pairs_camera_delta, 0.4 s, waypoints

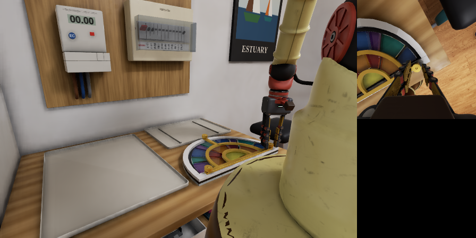R 365 91 742, 0 96 29, 100 -1 4, 32. Base. Camera 361, 0 -96 -30

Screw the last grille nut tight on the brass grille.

position x=+0 y=+0 z=+0 rotation rx=+0.2 ry=-48.9 rz=-15.1 | base forward=+0 left=+0 turn_left=+0.0
